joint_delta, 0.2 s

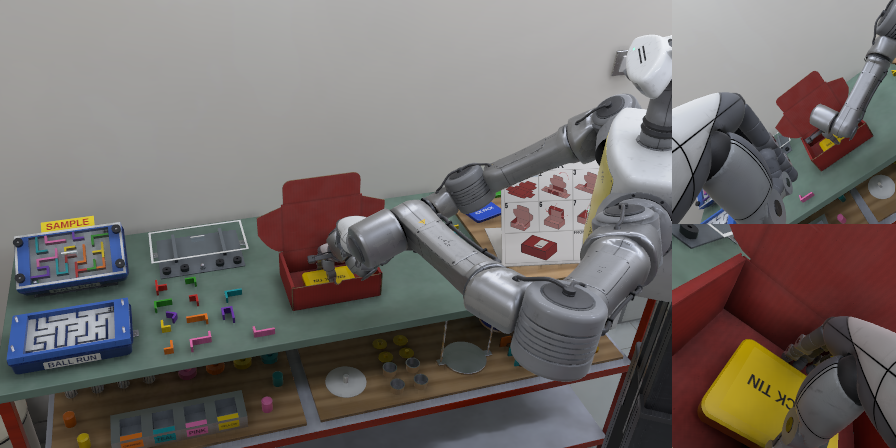R joints 53 12 -71 47 24 -80 115, 746 -155 21, 0 0 -100, 53 -85 0, 102, tips 9 -8 134, 25 110 135, 6 110 135, -12 111 131. L joints 73 94 -69 127 116 -32 -20, 558 261 434, 13 -23 -97, -48 84 -26, 0, tips 22 -47 87, 19 -52 134, 7 -47 80, -11 -43 71. Torso joints 919. Base. Camera 294 1310 1274, 23 -79 -57, -96 -29 1

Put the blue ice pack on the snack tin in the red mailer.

R500499500498500501499500t500499500i500500500m500501500r500500500 Lt500500500i500500500m499500500r500500501 B500500500
